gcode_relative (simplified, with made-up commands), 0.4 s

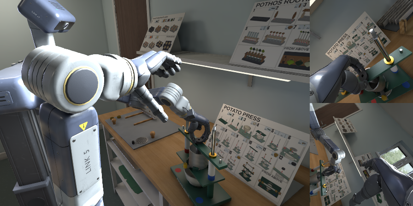R 320 -360 539, 67 23 -71, 36 73 58, 96, tips 15 -12 123, 21 106 124, 4 106 125, -13 107 122, -28 104 102. L 536 -129 236, 0 1 -100, -100 -4 0, 23, tips 16 -27 124, 23 -66 125, 6 -66 125, -9 -41 58, -21 -40 53. Base. Camera 192 -739 675, 25 90 -37, 96 -28 -6

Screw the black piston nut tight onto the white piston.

T2 G91 G1 X0.0 Y-0.5 Z-0.1 A-0.1 B-0.1 C-43.6 S8.2
T2 M100 (thumb) 0.6 -7.7 -3.4
T2 M100 (index) 0.3 3.7 -1.2
T2 M100 (middle) 0.0 2.8 -0.7
T2 M100 (ring) -0.4 -0.8 -0.9
T2 M100 (little) -0.5 -1.5 -1.8
